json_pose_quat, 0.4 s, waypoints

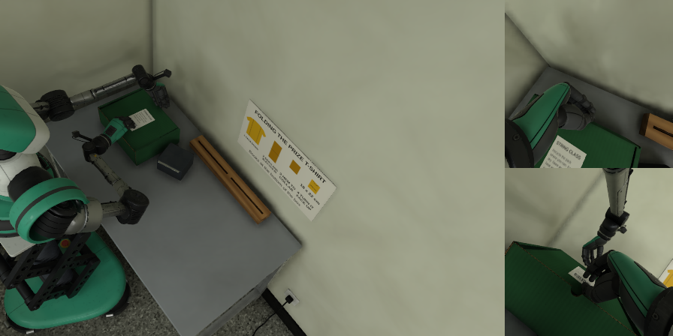R 490 143 116, 70 19 -69, 67 16 73, 8, tips 16 38 123, 21 61 125, 4 61 125, -13 62 121, -27 64 109. L 693 125 133, 5 -54 -84, -70 -62 36, 0, tips 14 -43 124, 21 -53 126, 5 -52 125, -12 -51 121, -28 -53 109. Base. Camera -82 -816 1534, 50 27 -82, 70 -69 19
{"right": {"position": [0.490, 0.143, 0.116], "rotation": [0.237, 0.565, 0.725, 0.316], "gripper": 0.008, "thumb": [0.016, 0.038, 0.123], "index": [0.021, 0.061, 0.125], "middle": [0.004, 0.061, 0.125], "ring": [-0.013, 0.062, 0.121], "little": [-0.027, 0.064, 0.109]}, "left": {"position": [0.693, 0.125, 0.133], "rotation": [0.251, 0.891, -0.357, 0.127], "gripper": 0.000, "thumb": [0.014, -0.043, 0.124], "index": [0.021, -0.053, 0.126], "middle": [0.005, -0.052, 0.125], "ring": [-0.012, -0.051, 0.121], "little": [-0.028, -0.053, 0.109]}, "base": [0.000, 0.000, 0.000]}

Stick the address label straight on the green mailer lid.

{"right": {"position": [0.492, 0.141, 0.107], "rotation": [0.237, 0.566, 0.727, 0.308], "gripper": 0.046, "thumb": [0.011, 0.000, 0.125]}, "left": {"position": [0.694, 0.126, 0.132], "rotation": [0.251, 0.891, -0.357, 0.126], "thumb": [0.015, -0.046, 0.123], "index": [0.021, -0.050, 0.125], "middle": [0.005, -0.051, 0.125], "little": [-0.027, -0.053, 0.109]}}
